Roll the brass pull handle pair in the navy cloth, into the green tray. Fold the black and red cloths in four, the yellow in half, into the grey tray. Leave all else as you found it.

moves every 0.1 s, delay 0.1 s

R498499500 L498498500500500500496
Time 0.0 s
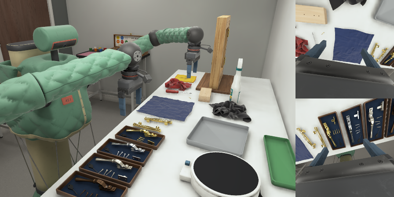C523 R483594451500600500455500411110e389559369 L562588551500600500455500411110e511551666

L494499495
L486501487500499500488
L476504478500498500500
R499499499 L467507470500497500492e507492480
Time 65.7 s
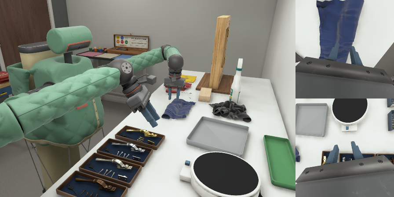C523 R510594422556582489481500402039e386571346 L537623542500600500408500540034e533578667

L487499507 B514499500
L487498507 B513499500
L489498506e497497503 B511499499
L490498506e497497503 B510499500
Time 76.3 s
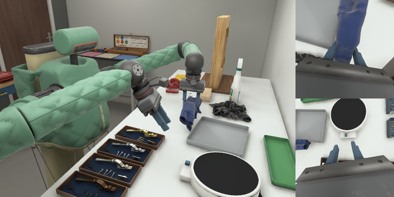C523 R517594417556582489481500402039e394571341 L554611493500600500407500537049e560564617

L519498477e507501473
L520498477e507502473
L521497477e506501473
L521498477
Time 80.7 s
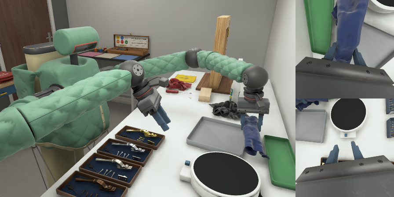C523 R517594417556582489481500402039e394571341 L605614443510599496407510536049e565566567

L508506490e500511478
L507508491e500510479
L507511492e500511480
L507511492e500513479
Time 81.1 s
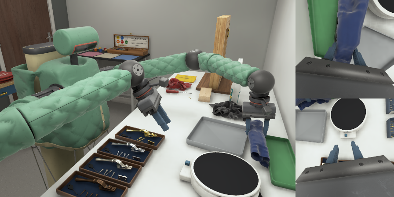C523 R517594417556582489481500402039e394571341 L608618438510599496407510536049e565568561

L508510492e500513478
L509510493e500514479
L510508494e499512480
L511507494e499513479
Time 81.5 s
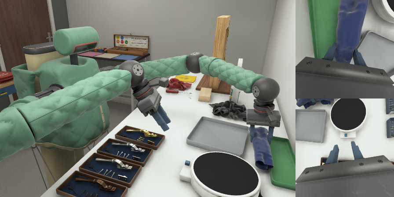C523 R517594417556582489481500402039e394571341 L612624435509599496407510536049e565572557

L512506494e498511478
L513506494e497510478
L513504494
L515502495
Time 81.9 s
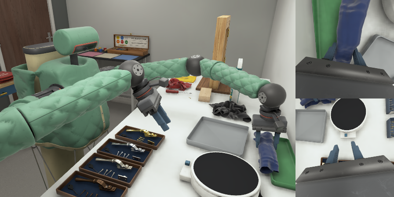C523 R517594417556582489481500402039e394571341 L618628431509599496407510536049e565574551

L516500496
L516499496
L515499495
L515499495
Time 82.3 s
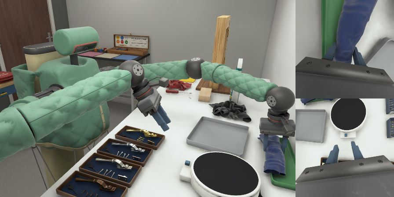C523 R517594417556582489481500402039e394571341 L626629429510599496407510536049e564577545

L512498496
L508498497
L504497500
hold
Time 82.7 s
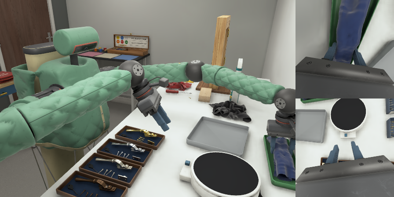C523 R517594417556582489481500402039e394571341 L630630427510599496407510536049e563578541

hold
hold
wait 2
L499497501
L499499501
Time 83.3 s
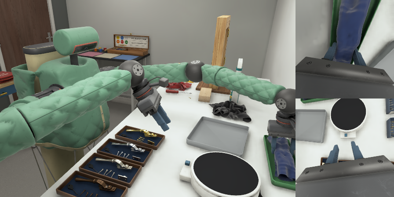C523 R517594417556582489481500402039e394571341 L630630427510599496407510536049e563578541

L500501501
L500503501
L500502501
L499502501
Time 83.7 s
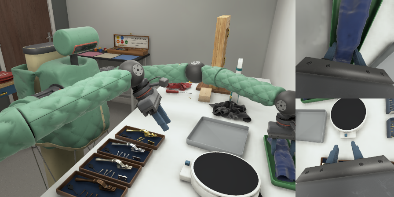C523 R517594417556582489481500402039e394571341 L630632427510599496407510536049e563580541

L499502501e497506487
L500503501e497508486
L500500501e497508486
L499499502e497506488
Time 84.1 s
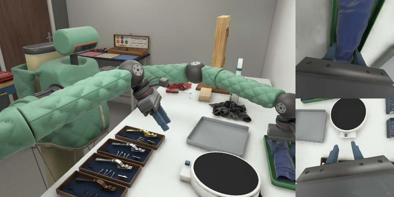C523 R517594417556582489481500402039e394571341 L630634427510599496407510536049e563580540

hold
hold
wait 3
L499498501
L499499501
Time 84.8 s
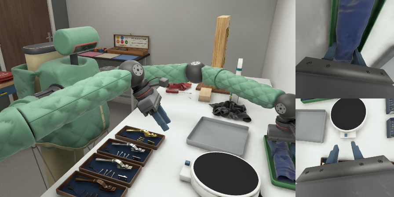C523 R517594417556582489481500402039e394571341 L630634427510599496407510536049e563580541

L499500502
L499500502
L499500502
L499500501
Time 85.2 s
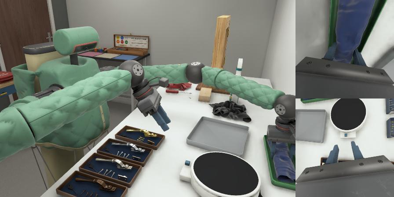C523 R517594417556582489481500402039e394571341 L630636427510599496407510536049e563580541

L500500501
L500501502
L499502502
L499497501
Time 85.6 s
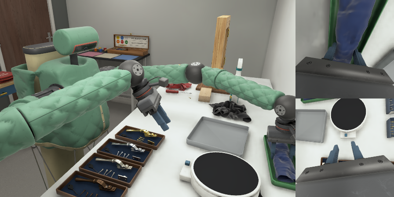C523 R517594417556582489481500402039e394571341 L630636427510599496407511536049e563581541

hold
hold
L499497502
hold
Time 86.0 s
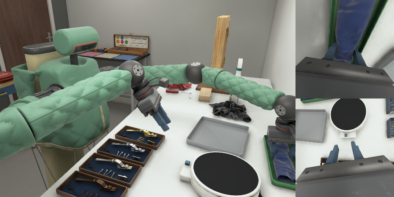C523 R517594417556582489481500402039e394571341 L630636427510599496407511536049e563581541

hold
hold
L499499502500500500510
L499499502500500500504
L499499502500500500508
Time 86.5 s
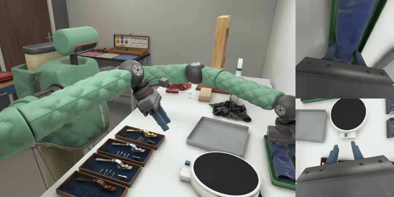C523 R517594417556582489481500402039e394571341 L630636427510599496407511536049e563581541

hold
hold
hold
hold
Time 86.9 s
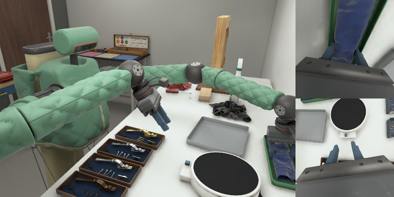C523 R517594417556582489481500402039e394571341 L630636427510599496407510536057e563581541

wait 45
L500498501500500500504
hold
hold
hold
hold
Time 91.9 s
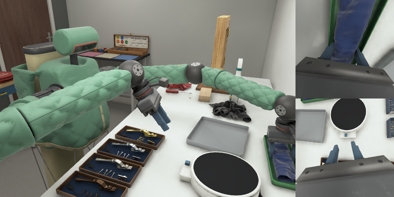C523 R517594417556582489481500402039e394571341 L630636427510599497407510536061e563581540

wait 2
L499493501
L498486502
L497478502
L497474503
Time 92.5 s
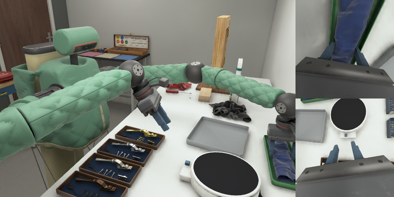C523 R517594417556582489481500402039e394571341 L630632427510599497407510536061e563579541

L496472503
L495472504e495491491
L493473505e496490493
L492472507e497491496
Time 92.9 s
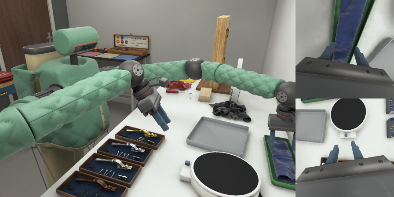C523 R517594417556582489481500402039e394571341 L628621428510599497407510536061e562573542

L492472509e498493498
L493474511e498493500
L493475512
L492477513
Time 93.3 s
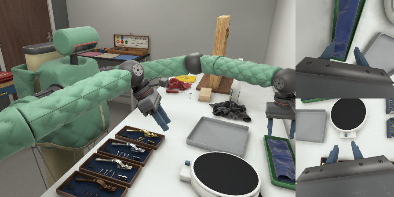C523 R517594417556582489481500402039e394571341 L625609432510599496407511536061e562567547

L493481512
L495485510
L497491506
hold
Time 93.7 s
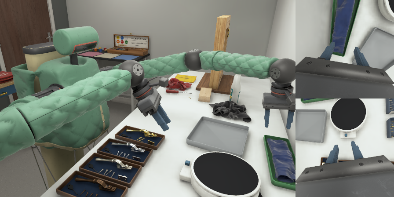C523 R517594417556582489481500402039e394571341 L623604435510599496407511536061e562565551

hold
hold
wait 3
L500498503
hold
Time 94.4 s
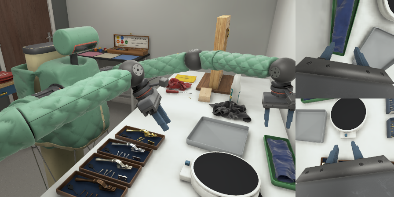C523 R517594417556582489481500402039e394571341 L623604435510599497407510536061e562565551

hold
L499499501
hold
L498498504500498500500
L497495508499495501500
L496492514499491502497
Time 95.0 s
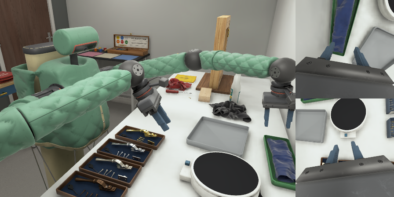C523 R517594417556582489481500402039e394571341 L623604436510599497406510533061e562564552

L496489519498487503500e501499508
L495488522498484504497e502499510
L494487524498483504500e502499514
L494488525498483504500e503500516
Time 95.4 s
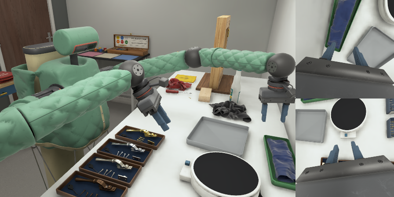C523 R517594417556582489481500402039e394571341 L621600443506600496401507515056e563562561

L495489526498483503500e503500516
L495491526499483503496e502501516
L495492528499483503500e502501518
L495492527499484503500
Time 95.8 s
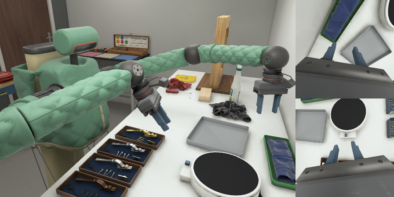C523 R517594417556582489481500402039e394571341 L619597453503600495400503491052e564560572

L496492529500483502500
L495494529501483501496
L495495529501483501500
L496495531500483501500e500499521
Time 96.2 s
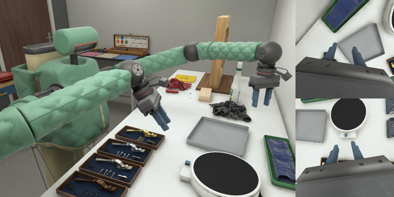C523 R517594417556582489481500402039e394571341 L617595464502600495406500467048e564559583

L496495532500484501500e499498521
L496495533501483501497
L496497533501483501500
L496496534501483501500
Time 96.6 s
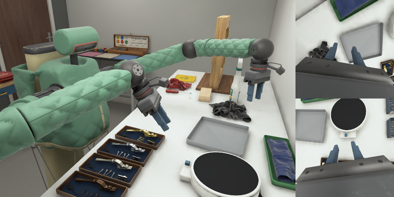C523 R517594417556582489481500402039e393571341 L616593477502600497417500445045e563557595

L496496535501483501500
L496497535501483501497e497500522
L497498536501483501500e496500524
L497497537501483501500e495501525
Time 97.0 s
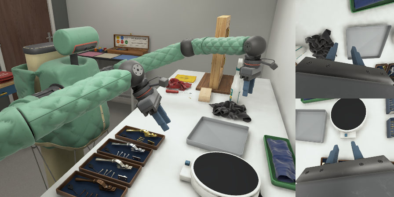C523 R517594417556582489481500402039e393571341 L614592493501600498435500424042e560557608

L496497539501483501500e495503525
L497498534501485501500e496504521
L498499526501488501500e497504515
L498498517501493501497
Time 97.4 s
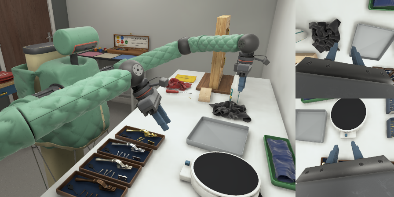C523 R517594417556582489481500402039e393571341 L613592506501600500451500413042e558557619

L498499508500497500497
L499498502500499500497
hold
L499498500
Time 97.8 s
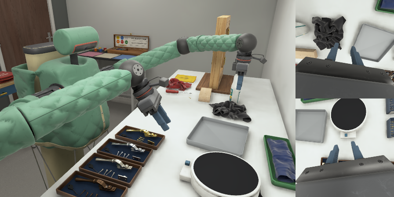C523 R517594417556582489481500402039e394571341 L613592509500600500456500410039e557557621

hold
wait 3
L499499499
hold
hold
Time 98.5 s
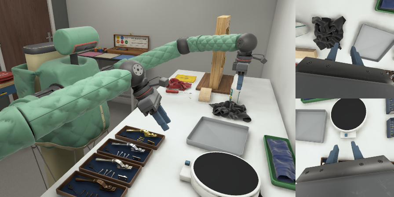C523 R517594417556582489481500402039e393571341 L613592508500600500456500410039e557557620

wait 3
L499498499 B499501500
L499498498 B499502500
L498499497 B498504500
L499499497 B498504500
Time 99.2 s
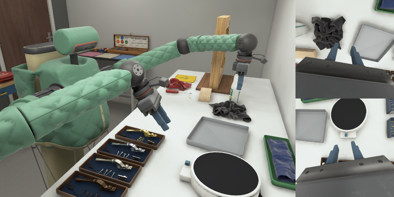C523 R517594418556582489481500402039e393571342 L613592508500600500456500410039e557557621

L499499496 B498505500
L499498494 B497506500
L499499492 B496507500
L499499493 B496508500
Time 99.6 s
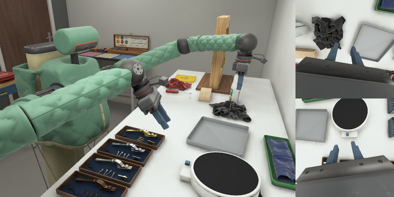C523 R517594420556582489481500402039e393571345 L613592508500600500455500410039e558557621

L499498492 B496509500
L499499491 B496509500
L499499490 B495510501
L499499489 B495511501
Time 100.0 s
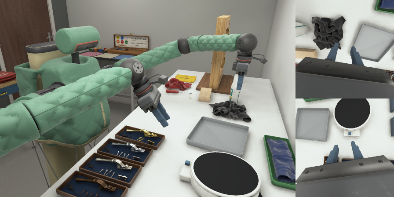C523 R517594424556582489481500402039e394571349 L613592508500600500455500410039e559557621

L499498488e503497482 B494512500
L499498488e504499481 B494512500
L499498486e504500480 B493513500
L500499486 B493513500
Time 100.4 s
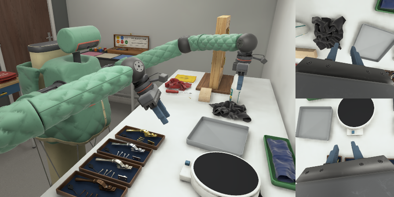C523 R517594431556582489481500402039e394571355 L613592508500600500456500410039e560555622

L499499485 B493514500
L499499486 B493514500
L499499486 B493514500
L499499484 B492515500
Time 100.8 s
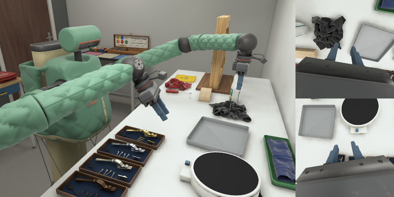C523 R517594436556582489481500402039e394571361 L613592508500600500456500410039e561555623

L499498483 B492516501
L499499484 B492516501
L500498484e503500476 B492516500
L500498484e502499476 B492516500
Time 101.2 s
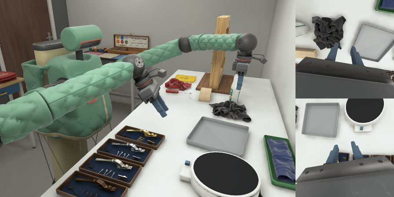C523 R517594445556582489481500402039e394571368 L613592508500600500456500410039e561554623

L499498483 B492516500
L499499483 B492517500
L499499484 B492517500
L499498484 B492516501
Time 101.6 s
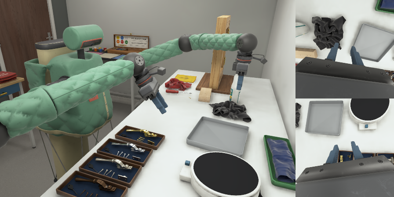C523 R517594451556582489481500402039e394571376 L613592508500600500456500410039e562554624

L499499484 B492516501
L499499483 B492516500
L499499485 B492515500
L500498484e500501475 B492515500
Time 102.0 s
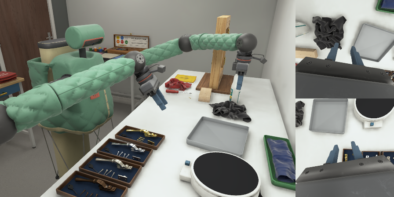C523 R517594460556582489481500402039e394571383 L613592509500600500456500410039e562554624

L499498484 B493515500
L499498486 B493515500
L499500486 B493515500
L500499487 B493514500
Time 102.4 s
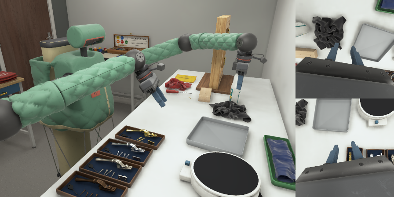C523 R518594466556582489481500402039e394571390 L613592509500600500456500410039e562553624

L499498487 B493513500
L499498487 B494513501
L499498487 B494512500
L500498489 B494511500
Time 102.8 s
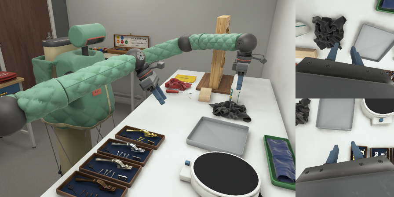C523 R518594472556582489481500402039e395571396 L613592509500600500456500410039e561554624

L499499489 B494511500
L499498491 B495511501
L499499492e498502481 B496509500
L500499492 B496508500
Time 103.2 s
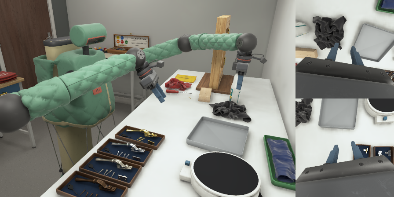C523 R518594478556582489481500402039e395571401 L613592510500600500456500410039e561553624

L499498492 B496508500
L499498495 B496507500
L499498496 B497506500
L499499496 B498505500
